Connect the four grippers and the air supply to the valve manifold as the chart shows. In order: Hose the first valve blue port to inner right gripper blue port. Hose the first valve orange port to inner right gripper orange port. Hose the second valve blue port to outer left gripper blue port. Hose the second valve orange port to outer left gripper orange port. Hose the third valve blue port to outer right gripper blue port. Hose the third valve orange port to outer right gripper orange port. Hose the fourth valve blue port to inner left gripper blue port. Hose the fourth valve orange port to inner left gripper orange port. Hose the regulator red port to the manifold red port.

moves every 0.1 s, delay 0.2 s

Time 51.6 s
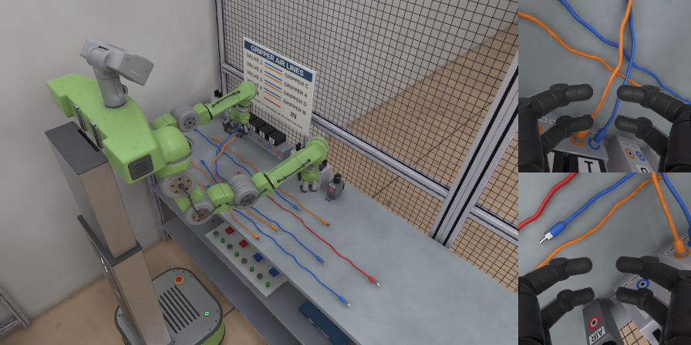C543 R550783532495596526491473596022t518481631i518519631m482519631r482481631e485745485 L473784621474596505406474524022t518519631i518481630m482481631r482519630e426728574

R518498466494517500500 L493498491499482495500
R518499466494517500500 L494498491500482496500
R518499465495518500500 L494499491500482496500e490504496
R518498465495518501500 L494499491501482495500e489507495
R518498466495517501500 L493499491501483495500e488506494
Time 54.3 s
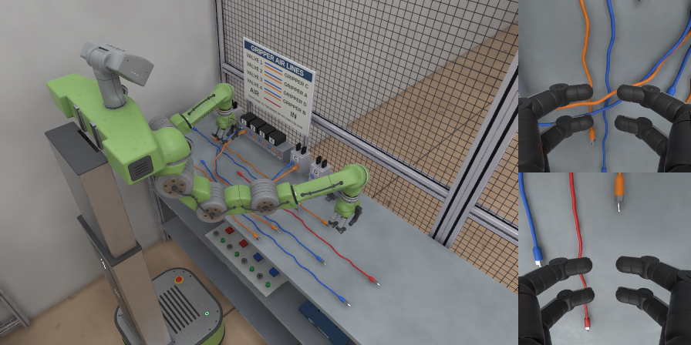C543 R579782478500600500575500566022t518481631i518519631m482519631r482481631e503734469 L465782608500600500424500435022t518519631i518481630m482481631r482519630e405735562

B500536500
B499547500
B499556500
B499561500
B500564500
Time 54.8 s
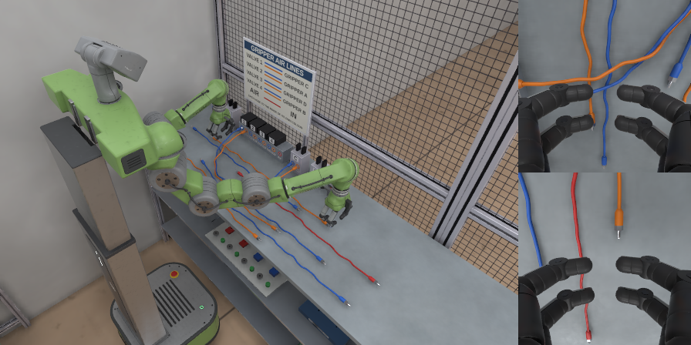C543 R570782488500600500575500566022t518481631i518519631m482519631r482481631e493735480 L456782618500600500424500435022t518519631i518481630m482481631r482519630e395735573

L500499498 B500563500
B500560500
B499555500
L499499499500499500500 B499547500
L499499498 B500537500
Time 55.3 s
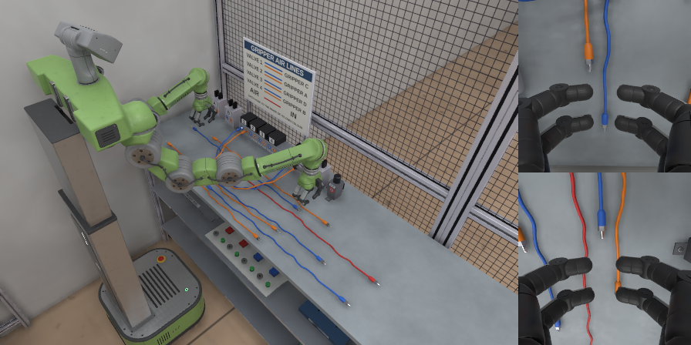C543 R547782514500600500575500566022t518481631i518519631m482519631r482481631e472734505 L433782644500600500424500435022t518519631i518481630m482481631r482519630e373735597

B500525500
B500513500
hold
hold
hold
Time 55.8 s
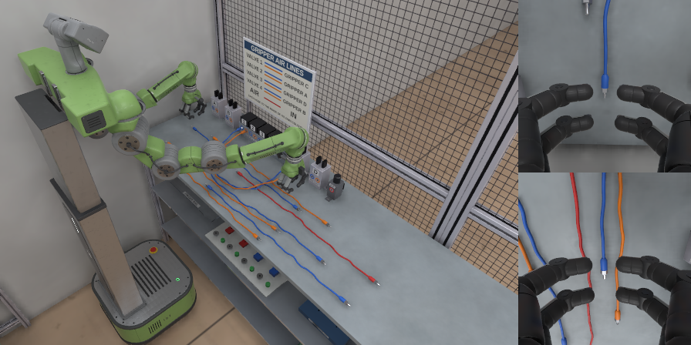C543 R535781528500600500575500566022t518481631i518519631m482519631r482481631e460734518 L421782657501600499425500434022t518519631i518481630m482481631r482519630e361735611

hold
hold
hold
hold
hold
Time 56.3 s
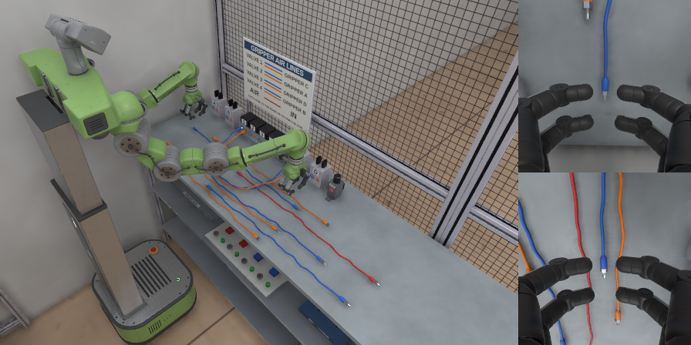C543 R536782526500600500575500566022t518481631i518519631m482519631r482481631e460734518 L422782656500600500425500434022t518519631i518481630m482481631r482519630e361735610

hold
R500512497 L500512497
R500525496e501506500 L500525496e501519498
R499536496 L501536496
R500540496 L501541496
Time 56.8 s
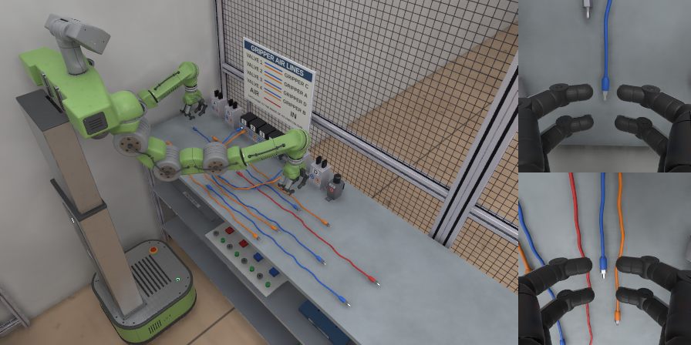C543 R536784526500600500575500566022t518481631i518519631m482519631r482481631e460735518 L422784656500600500425500434022t518519631i518481630m482481631r482519630e361736610

R500539497 L500539497
R499532499 L499532498
R498522500 L499522499
R498513500 L498514500
R498506500 L498506500
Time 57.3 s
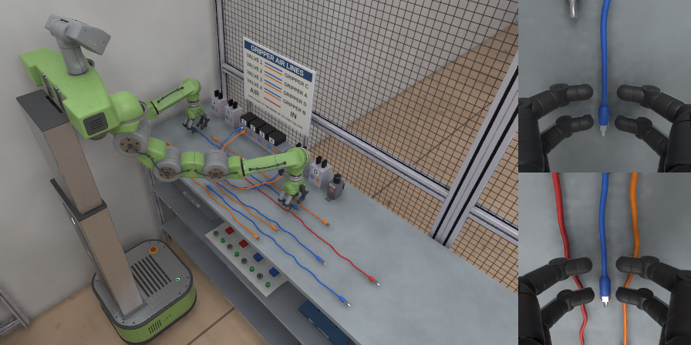C543 R537804524499600500575500566022t518481631i518519631m482519631r482481631e460743517 L423804654500600500425499434022t518519631i518481630m482481631r482519630e361747609

Re501505500 Le501500500
hold
hold
Rt500502500i500497500m500498501r500503500 Lt500499500i500502500m500502500r500498500
Rt500505500i500495500m500496501r500505500 Lt500496500i500505500m500505500r500496500
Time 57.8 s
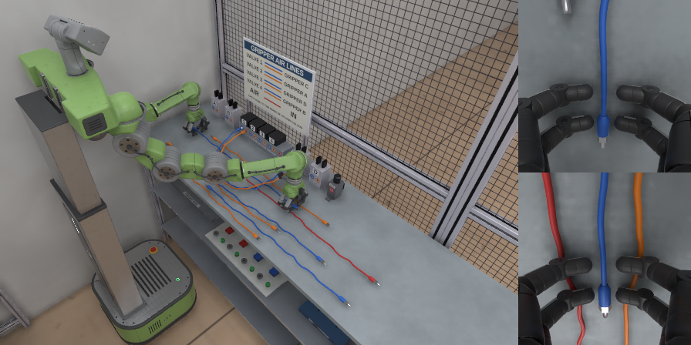C543 R537807524501600500575499566022t518481631i518519631m482519630r482481631e459745517 L423807654500600500425500434022t518518630i518481630m482481630r482518630e360749609

Ri500495500
Rt500504500i500495500m500496500r500505500 Lt500497501i500504501m500504501r500496501
Rt500503500i500495500m500495500r500505500 Lt500497501i500504501m500504501r500496501
Rt500503500i500495500r500505500 Li500504501m500504501r500496501
Rt500503500i500495500m500496501r500505500 Lt500497500i500505500m500499500r500501500
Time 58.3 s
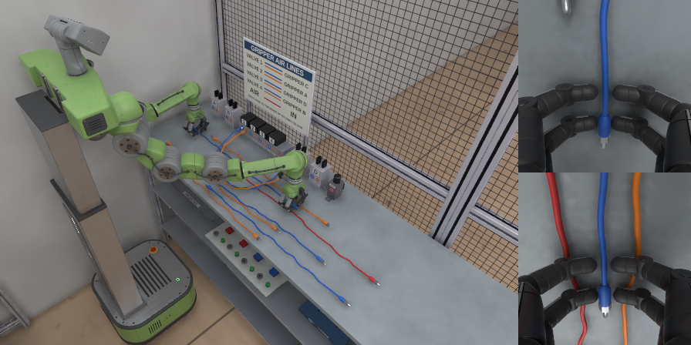C543 R537806525501600500575499566011t518486631i518513631m482516630r482486630e459745517 L423807654500600500425500434012t518514630i518486630m482486630r482514630e360749609

Rt500504500i500495500m500501501r500499500 Lt500496500i500505500m500499500
Rt500504500i500494500r500499500 Lt500496500i500505500
Rt500504499i500494499 Lt500496500i500505500
Rt500505499i500498499 Lt500496500i500505500
Rt500505496i500491495m500494498r500507497 Lt500497498i500506497m500506498r500494498
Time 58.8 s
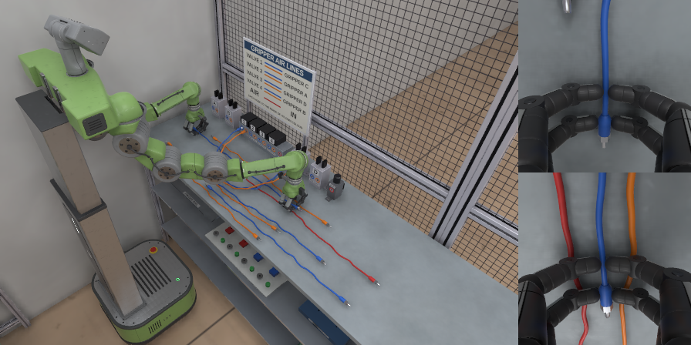C543 R537806525501600500575499566003t518490632i518508632m482514630r482487631e459745517 L423807655500600500425500434003t518510631i518491631m482486631r482515630e360749609

Rt500513490i500479484m500481489r500519488 Lt500489492i500519487m500519489r500481489
Rt500520483i500469473m500472479r500528478 Lt500481485i500528476m500528478r500472479
R497502500500499501500t500522481i500468470m500471477r500530475 L499500499t500479483i500531473m500530475r500471476
R497491499500497501500t500521482i500469471r500530476 L499489499501503500500
R497479499500494500500m500471478 L499476498501506499500r500472479
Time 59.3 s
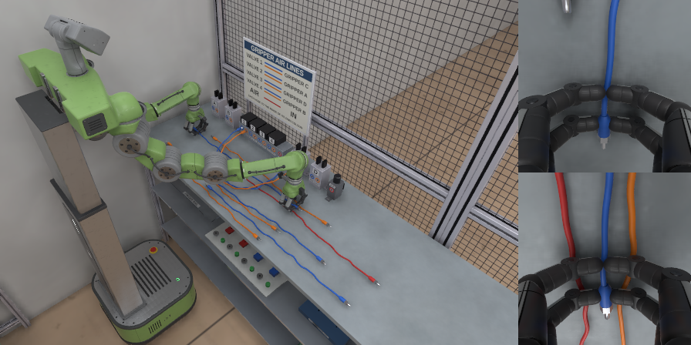C543 R537807525501600500575499566000t519492631i518507631m482512628r482489629e459745517 L423807654500600500425500434000t518508630i518493630m482488629r482511628e360749609

R496465499500491499500 L498464497502510498500m500530477
R493457497500488499500i500468472 L494461494502513498500
R488460493500485500500t500521482 L489468490503516498500e492496492
R483468489500483500500 L486478486504518499500e488508489
R481477487500482501500i500468471 L485488484504518499500e486514487
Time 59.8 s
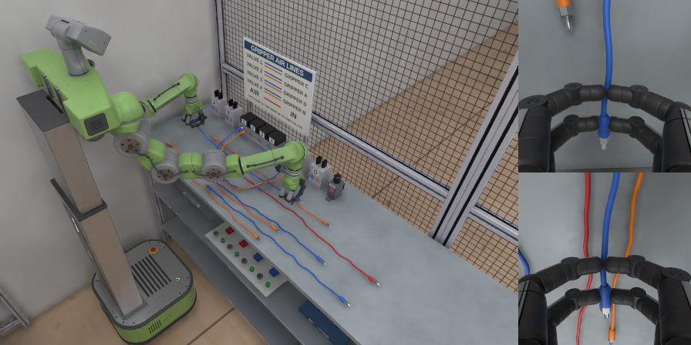C543 R535792524502600501564498577000t519492631i518507631m482512629r482489629e458742516 L422792652504600503415505448000t518508630i518493630m482488629r482511628e358744607

R480481486500481501500 L483493484504518498500e484516486
R480484486499483501500 L483496484503517498500e483516486
R481486487499485500500 L484497485503515498500
R484488489500487501500 L486497488502512499500
R488491492500490501500 L489498492502509499500
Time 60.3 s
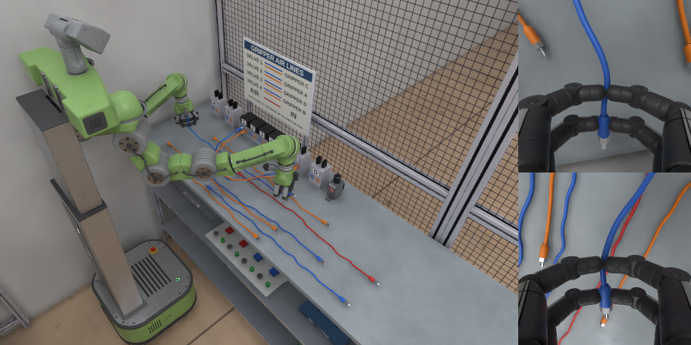C543 R526782517502600501536499593000t519492631i518507631m482512629r482489629e450737513 L415787644510599509403511478000t518508630i518493630m482488629r482511628e349751599

R494495496 L494499496501505500500
hold
hold
hold
R498498499
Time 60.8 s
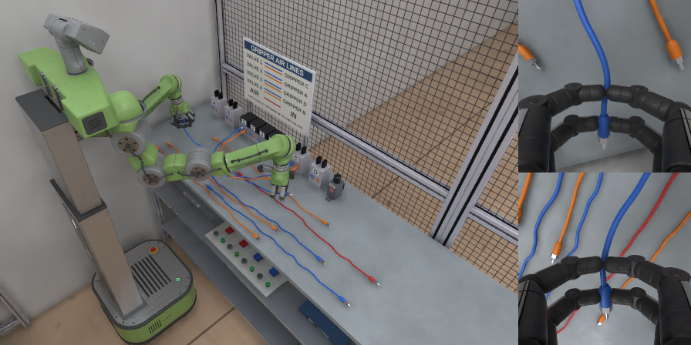C543 R522779514501600501526499597000t519492631i518507630m482512629r482489629e446736512 L412786641512599510401513489000t518508630i518493630m482488629r482511628e344754596

R497498499500499500500
R496498508501498500500 L501500505499503500500
R495499520502496500500 L505500512499505500500
R493500533503494499500 L510500519499507501500
R490500543504492500500 L513499524498509501500
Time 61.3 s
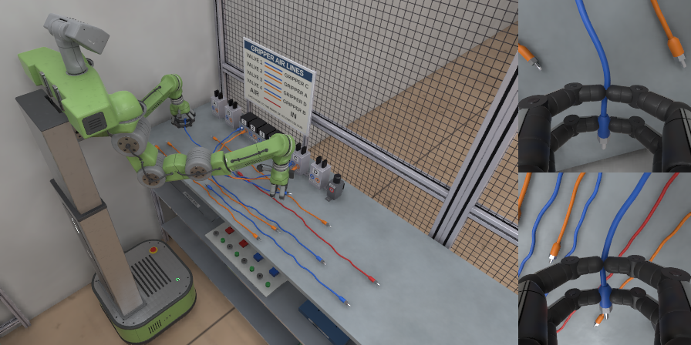C543 R521779517501600502524498597000t519492631i518507630m482512629r482489629e446736512 L412786642512599509401512491000t518508630i518493630m482488629r482511628e345753596

R488501549505491500500 L514498527498511501500
R488500551505491500500 L514498529498512501500
R487501551505490500500 L513498527498512502500
R487500552506490500500 L511498524499512502500
R486500551506490501500 L508498522499512501500
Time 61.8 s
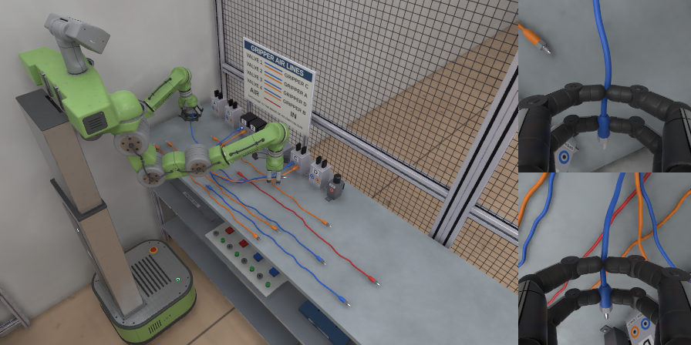C543 R517780541500600509509491599000t519492631i518507630m482512629r482489629e444738520 L420786656509600503401509509000t518508630i518494630m482488629r482511628e356750607

R484500551506490501500 L506497520499512501500
R480501549506490501500 L504497517499511501500
R475502547506489501500 L502498516499511502500
R472502545506489502500 L500498515499512502500
R470503544506489502500 L499497513500512502500
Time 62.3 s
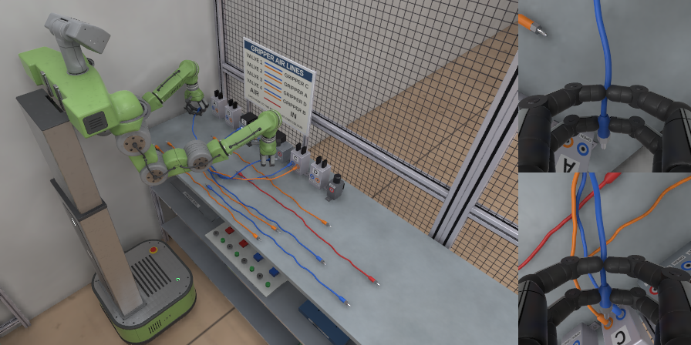C543 R509781569496598519490481598000t519492631i518507631m482512629r482489629e442741529 L425786667506600498405506530000t518508630i518494630m482488629r482511628e365745617

R469503544506489502500 L499498512500512502500
R469504543506489502500 L499500512499512502500
R470503544506489503500 L499501512499511502500
R470503544505489503500 L500503511500511502500
R471504544505489503500e496499518 L502505510501512502500
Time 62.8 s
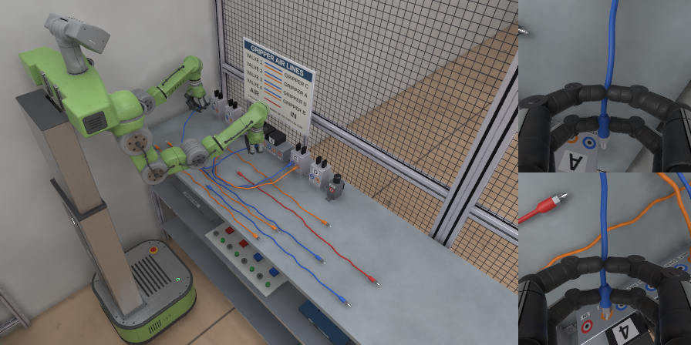C543 R493783594488596527471471591000t519492630i518507630m482512629r482489629e438745537 L425785674500600496414503551000t518508630i518494629m482488629r482511628e369741624

R472506543506488503500 L503508509501512501500
R479511539505487502500 L504512508500511500500
R488517532503486501500 L505515507500510500500
R496519524502486501500 L505515506501509500500
R500518516501488501500 L505513504501508500500
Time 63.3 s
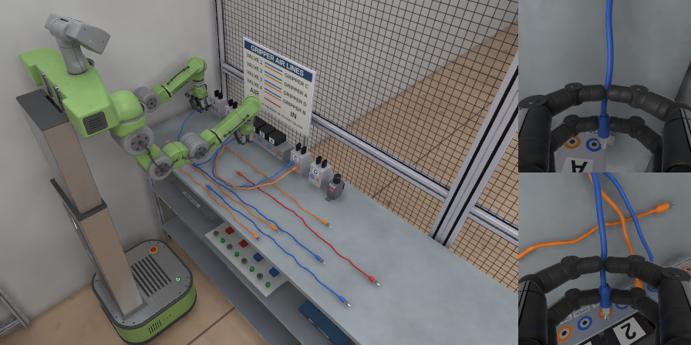C543 R480787617477593530453463580000t519492630i518507630m482512629r482489629e436745547 L427790680497600495426501568000t518508630i518494629m482489629r482511628e373741629

R502514509501492500500 L504509502501506500500
R502509505501495499500 L502505501501504500500
R501504502501497499500 L500502499
hold
L499500499500500499500
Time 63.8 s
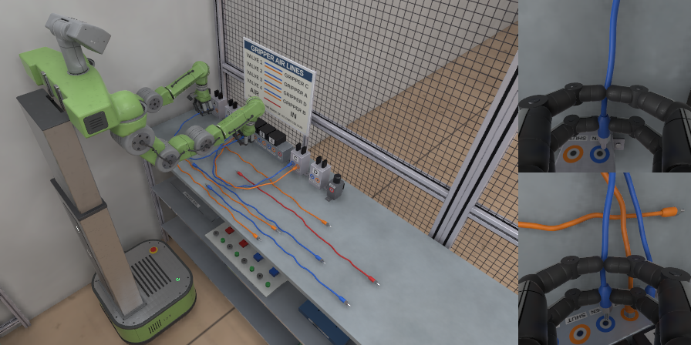C543 R480795624471592526440461570000t519492630i518507630m482512629r482489629e441742555 L429796682496600497435500576000t518508630i518494629m482489629r482511628e376743631

hold
L499499499
hold
R500499498
R500500498
R500500498
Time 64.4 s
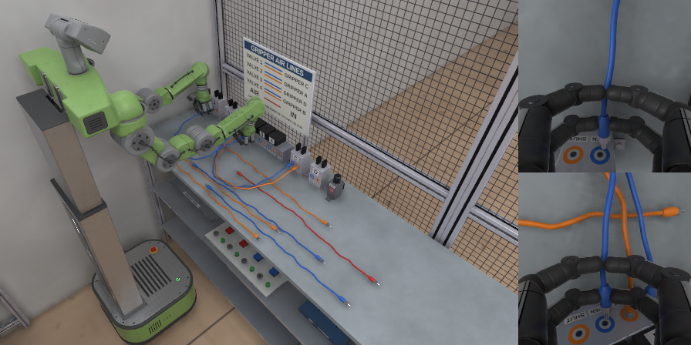C543 R480795624471592526440461570000t519492630i518507630m482512629r482489629e441742555 L429797682497600497435500576000t518508629i518494629m482489629r482511628e376744631

hold
hold
R500499500499501501500 L501498499500502501500
R500498501499502502500 L503497499499504501500
R501498502499502501500 L503497499
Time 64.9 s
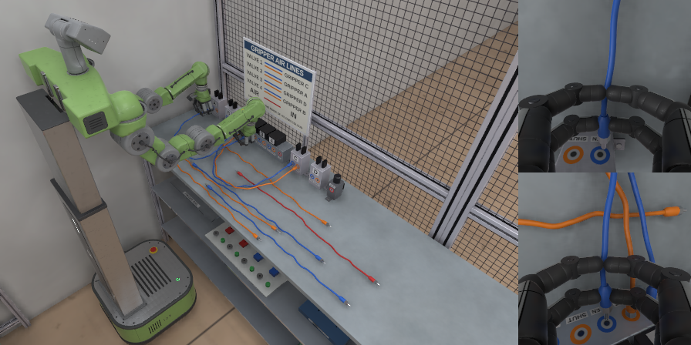C543 R480796624471592526440461570000t519492630i518507630m482512629r482489629e441742555 L429796682496600497435500576000t518508629i518494629m482489629r482511628e376744631

R501500501 L502498500500501500500
R502499502 L502499502
R503499503 L503499503
R505498504 L505499504
R505499503 L505499503
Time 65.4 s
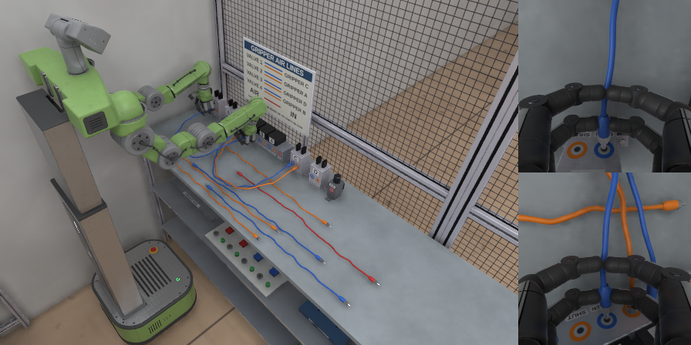C543 R482796626470592526442461572000t519492630i518507630m482512629r482489629e443740557 L431796683495600496438500578000t518508629i518494629m482489629r482511628e378742632

R503499502 L503498502
hold
R502499501 Lm500530476
L502499501
hold
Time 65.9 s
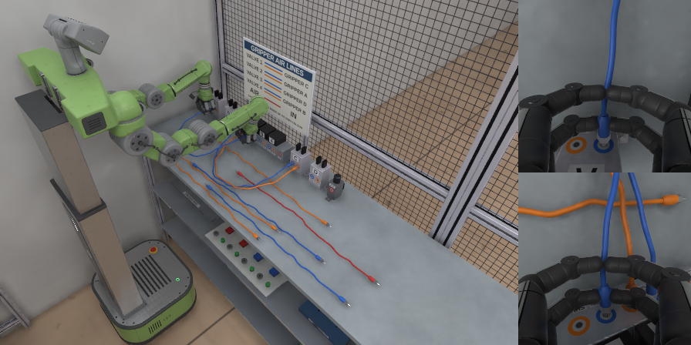C543 R483795627470592526442461572000t519492630i518507630m482511629r482489629e445738558 L432796684495600496438500578000t518508629i518494630m482489629r482511628e379740634

hold
R502498501501500499500 L503498501501500499500
R506498505501501498500 L506498504501500498500
R509498507 L509497507
R511497509501500499500 L510497509501500499500
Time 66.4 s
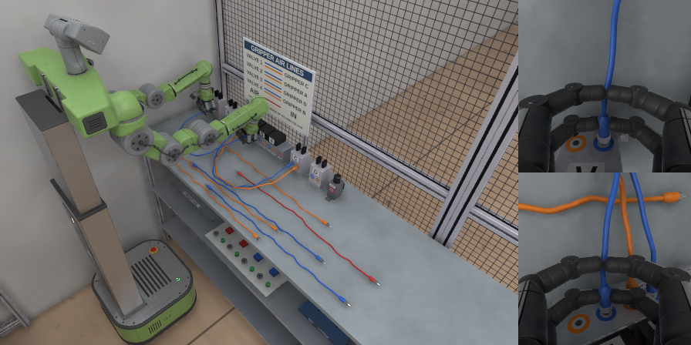C543 R484796627471592526442461572000t519492630i518507630m482511629r482489629e445738558 L433796685496600497438500578000t518508629i518494630m482489629r482511628e380740634

R511498509 L511497509
Lr500472478
R505498503 L505497503
R501498500 L501498500e497506498
R499498498 L499498499e497508497
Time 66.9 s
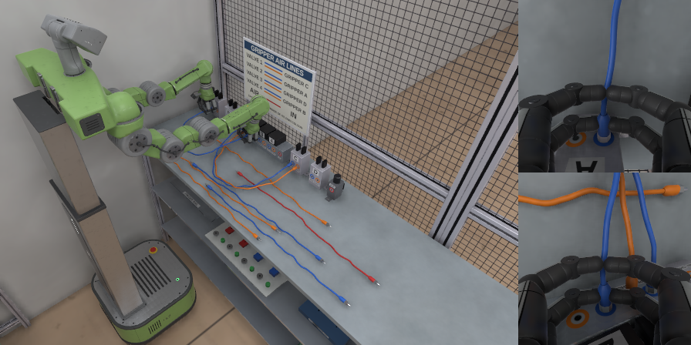C543 R485796629471592527442461572000t519492630i518507630m482511629r482489630e447735560 L434796686497600498438500578000t518508629i518494630m482488629r482511628e381737635

R498499497 L498499498
R498499497 L498498498
L499498498
hold
hold
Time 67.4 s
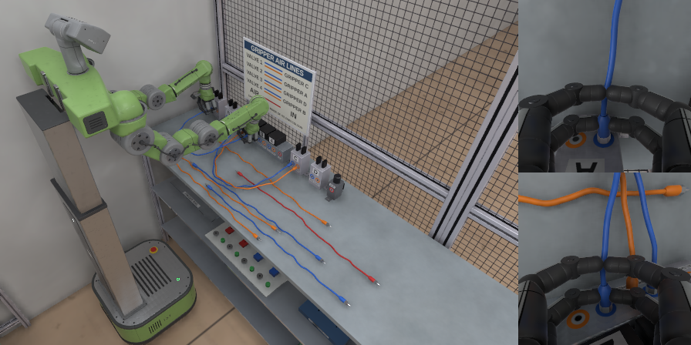C543 R485796628472592527442461572000t519492630i518507630m482511629r482489630e445738558 L434796685497600498438500578000t518508629i518494630m482488629r482511628e379741634

hold
hold
L499497497
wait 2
R499499498t499521483i500469472 L499497498m500530476
R500499499t499515488i500477481m500479484r500523483 L500497498t500486490i500521483m500523484r500478486
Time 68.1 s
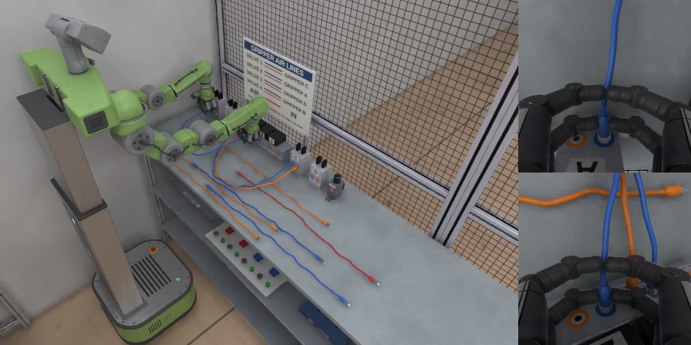C543 R485796628472592527442461572000t519492630i518507630m482511629r482489630e445738558 L434796685497600498438500578000t518508629i518494630m482489629r482511629e379741633

Rt499501496i500495494m500494496r500507495 Lt500500497i500503495m500507495r500494496
R500497498t499491500i500510500m500506501r500494501 L500496498t500509501i500489501m500494501r500506502
R501489494500504500500t499489500i500513500m500508501r500492501 L498487497500496500500t500511501i500487501m500492501r500508502
R502480488500508500500t500490501i500513501m500508501r500492501 L496477495500492500500t500510502i500487501m500492501r500508501
R504478476499511499500t500496501i500506501m500504501r500496501 L492476490500488500500t500504501i500494501m500496501r500504501
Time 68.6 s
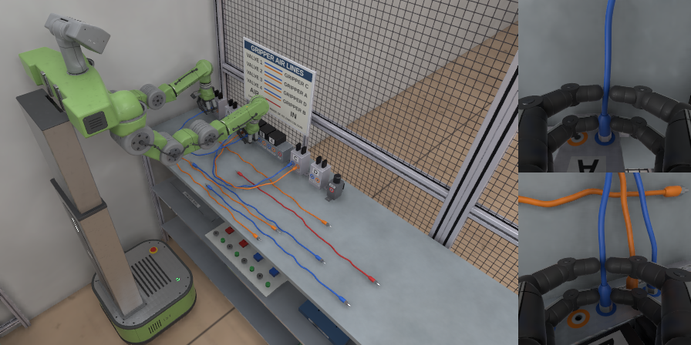C543 R485795628472592527442461572008t518487630i518511629m482514630r482486630e445738558 L434795685497600497437500578009t518514630i518489629m482486630r482514630e380741634

R508481466498513498500r500499500 L489480486500485500500t501500500i500499500m500499500r500501500
R512485459497515498500t500501500i500499500m500499500 L488486483500483500500t500499500r500499500
R514489456496516498500m500499500 L489491482500482500500t500499500
R515493454495516499500 L489495482500481500500
R515495454495515499500 L489498483500481501500
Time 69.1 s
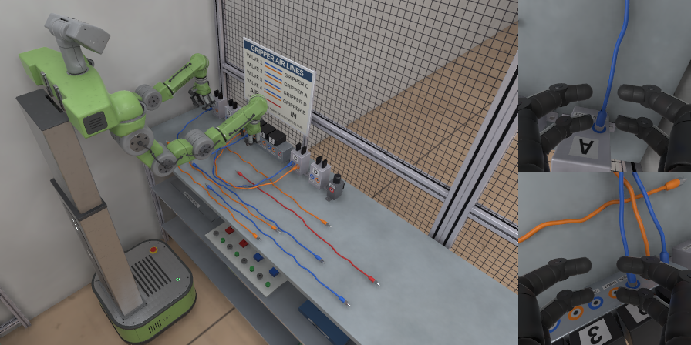C543 R490785613482594530460465585023t518481631i518519631m482519631r482481631e441743549 L430785679499600498419500559023t519519631i518481631m482481631r482519631e376739630

R516495454495515499500 L489501483499481501500
R516496454494516498500 L488502482499481500500
R516497454494516499500 L488502482500482500500
R516498454494516499500 L488503482500482500500
R517499454494517499500 L489504482500481501500
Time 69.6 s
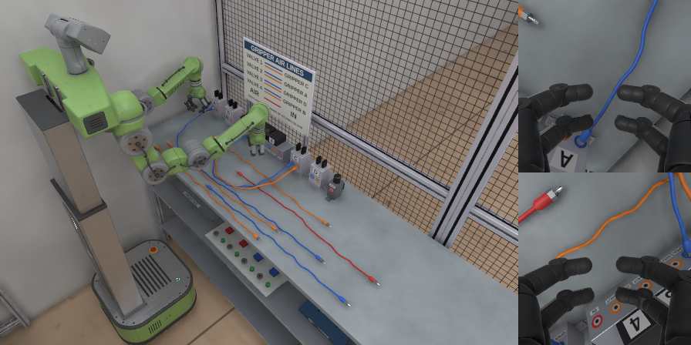C543 R498783588493596526486473595022t518481631i518519631m482519631r482481631e438746537 L424784670500600498404500527023t518519631i518481631m482481631r482519631e369741622

R517499454494516500500 L489504482500481501500
R517499454495516500500 L489504483500482500500
R516499455495516500500 L489505483500482500500e489507488
R516499455494516500500 L488505482500482500500
R516498455494516500500e507492488 L488505482500482500500e493504493
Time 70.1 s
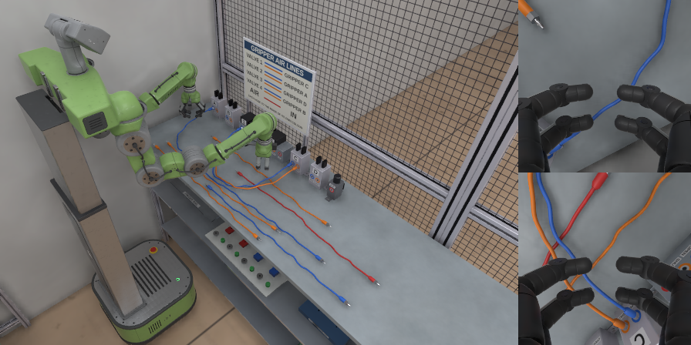C543 R508783563501598518515482597022t518481631i518519631m482519631r482481631e439747528 L419787661500600499400500493023t518519631i518481631m482481631r482519631e362743614

R516498456495516501500 L489506483500482501500
R516498456495516501500 L489506483500482500500
R517500455494516501500 L488506482500481500500
R517498456495516501500 L488505483500482501500e489505488
R515498459495515502500 L489505484500483501500e491508490
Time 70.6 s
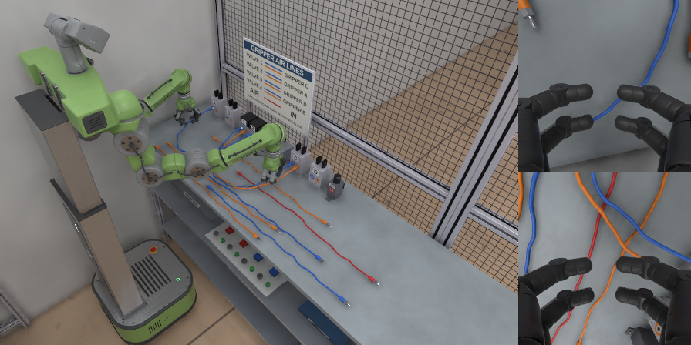C543 R517782539502600508544491589022t518481631i518519631m482519631r482481631e442744521 L413790652501600500409501460023t518519631i518481631m482481631r482519631e355746606

R514498463496514502500 L490504485499484500500e491507491
R511498470497511501500e509495494 L492503489499487500500e493506493
R507498478497508500500e507493494 L494503492500491500500e496504496
R503498488498504500500e503494497 L496502495e498501498
Re501498500 L497500499500499500500e501499500
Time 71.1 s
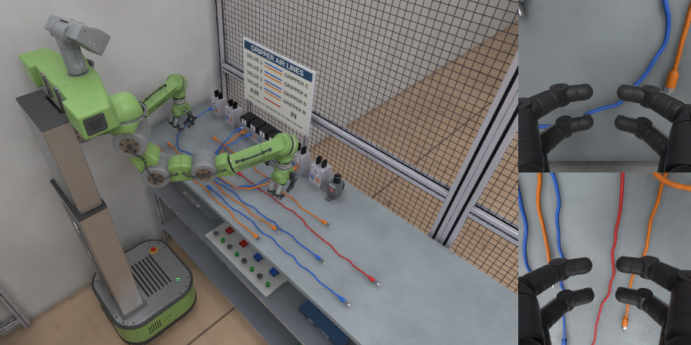C543 R525782519500600501565499576022t518481631i518519631m482519631r482481631e450740514 L408792644500600500424500435023t518519631i518481631m482481631r482519631e348750600

Le502500501
hold
hold
hold
L499500500
R498498501 L499501501
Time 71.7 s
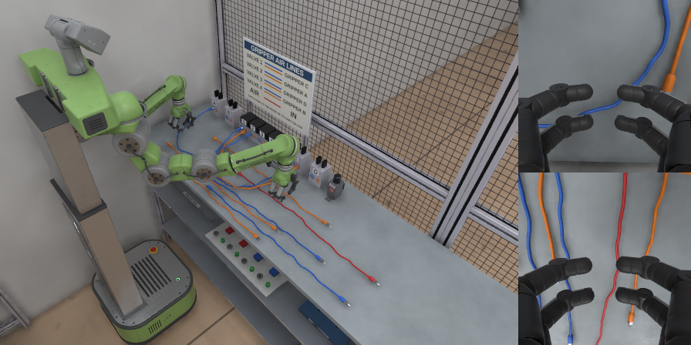C543 R525782517500600500566500575022t518481631i518519631m482519631r482481631e451739513 L408792644500600500425500434023t518519631i518481631m482481631r482519631e347750599

hold
hold
hold
R498499500 B497499500
B487496500
B472492500
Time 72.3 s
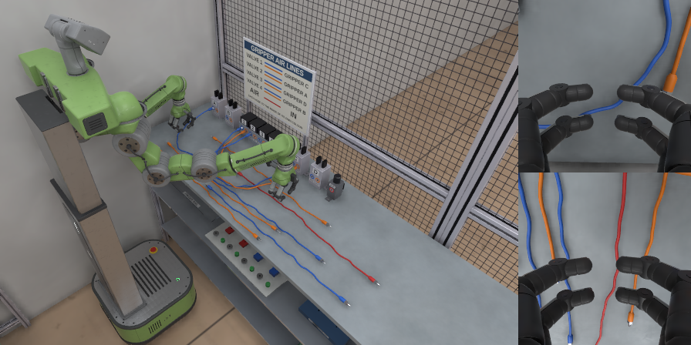C543 R525782517500600500566500575022t518481631i518519631m482519631r482481631e451739513 L408793644500600500425500434023t518519631i518481631m482481631r482519631e348750600

B460488501
B455486501
B460487500
B472491500
hold
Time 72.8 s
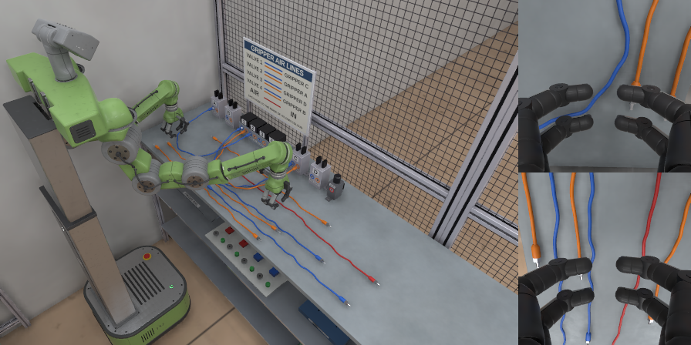C543 R516781504500600500566500575022t518481631i518519631m482519631r482481631e442739500 L399793630500600500425500434023t518519631i518481631m482481631r482519631e338750586

hold
hold
hold
L496497496500500500500
hold
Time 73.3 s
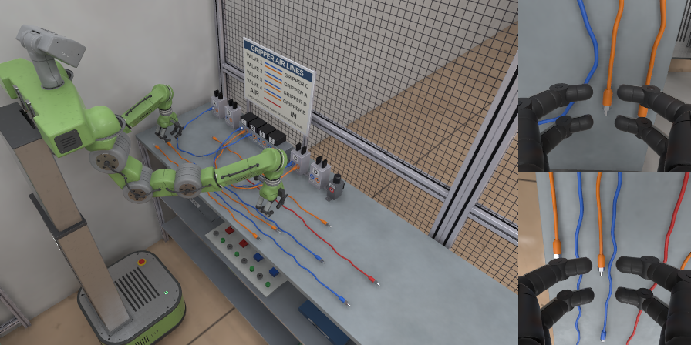C543 R513782499500600500566500575022t518481631i518519631m482519631r482481631e439739494 L396793625500600500425500433023t518519631i518481631m482481631r482519631e336751580

hold
hold
L501502503
hold
R499502500 L498501500
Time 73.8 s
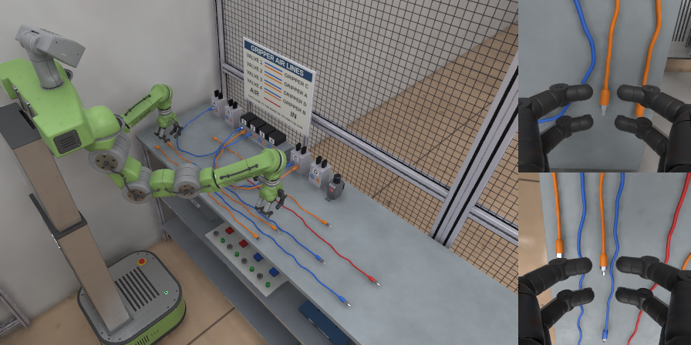C543 R512781497500600500566500575022t518481631i518519631m482519631r482481631e438739494 L395792623500600500425500434023t518519631i518481631m482481631r482519631e335750580

R497512498500501500500 L497506497500502500500
R497525497500502500500 L497514496500504500500
R497537498500502500500 L498522497500505500500
R498542499500502499500 L499525499
R499539500500502499500 L499523500500502499500
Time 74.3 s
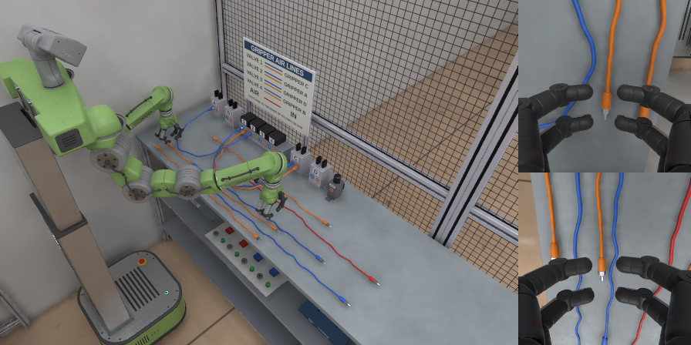C543 R513787498499600500567500574022t518481631i518519631m482519631r482481631e438743494 L395796624500600499424499436023t518519631i518481631m482481631r482519631e335752580

R499531500 L498517500
R498521500 L498512500
R497512499 L498508500501500500500
R497506499
Li500499503
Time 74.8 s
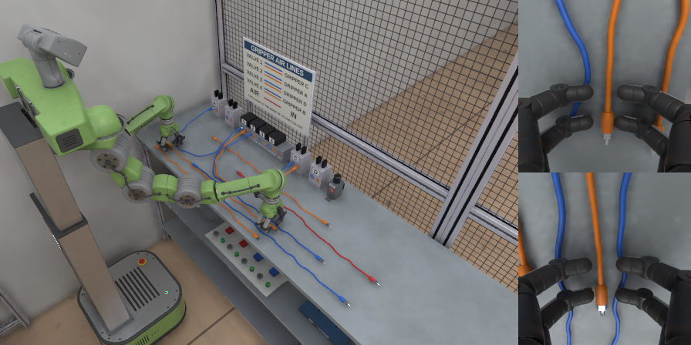C543 R513806497500600500569500572022t518481631i518519630m482519630r482481631e436753494 L395806623501600500421500438022t518519631i518482629m482481631r482519631e334758579

R498506500
Ri500500502 Li500500504
Rm500501503
Ri500501503 Li500499505
R497504499i500502503m500502503 Li500498505
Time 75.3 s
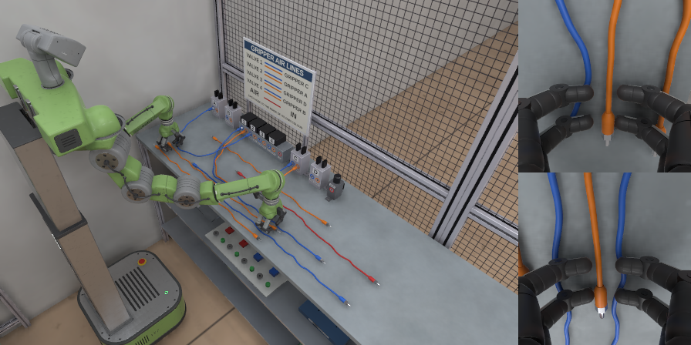C543 R513806498501600500569499573021t518481631i518518629m482518629r482481631e436753494 L396806624502600500421501438021t518519631i518482628m482481631r482519631e334758579

R497495499i500502503m500502503 Li500498505
R498483500i500502503m500502503
R500468501 Li500497505
R500457502500500500500i500499499m500499499 L496506498499500502500
R499460502 Li500496506
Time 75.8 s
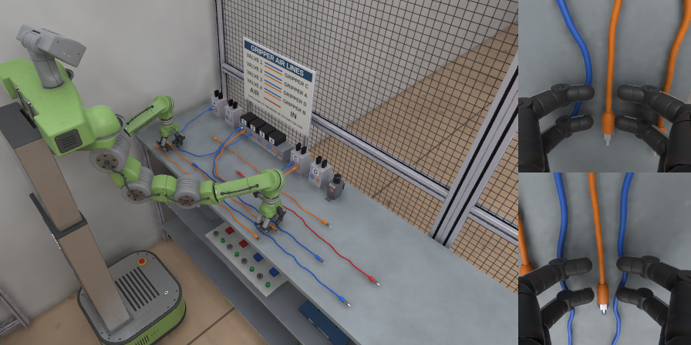C543 R513803497500600500569500572023t518481631i518520632m482520632r482481631e436752494 L396806624502600501421502438021t518519631i518483629m482481631r482519631e334758579

R499468502500500500500
R499482501 L497507499
R500493501500500500500m500500499 Li500496505
hold
hold
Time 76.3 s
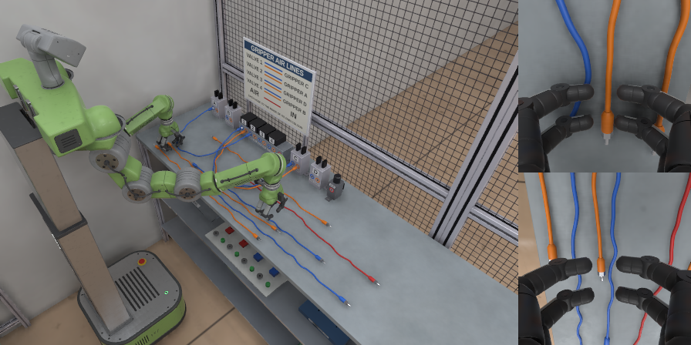C543 R513786498501600500569499572022t518481631i518519631m482519631r482481631e438744494 L396806623502600500421501438021t518519631i518482630m482481631r482519631e334758579

Li500495505
R498503500
R497513498 Li500494505
R497524497500499501500e496511499
R497533497e495512499
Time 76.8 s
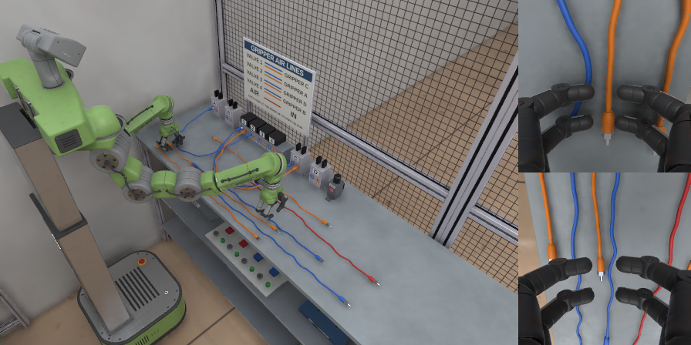C543 R513787498501600500569499572022t518481631i518519631m482519630r482481631e438744494 L396806624502600500421502438021t518519631i518482630m482481631r482519631e334758579

R497534498e496516499 Le501501500
R498530499 Li500494506
R499522500 Li500493506
R499515501
R499509501
